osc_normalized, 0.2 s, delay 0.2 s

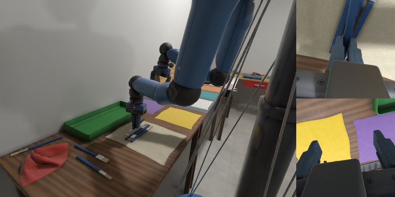R 441 -196 223, 14 1 -99, 99 0 14, 94. L 430 43 63, 0 1 -100, -99 -17 0, 11. Base. Camera -2 626 456, 50 -80 -32, -84 -54 4

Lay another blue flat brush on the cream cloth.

[0.000, 0.000, 0.000, 0.000, 0.000, 0.000, -1.00, 0.005, -0.044, -0.034, 0.003, -0.007, -0.090, 1.00, 0.000, 0.000, 0.000]
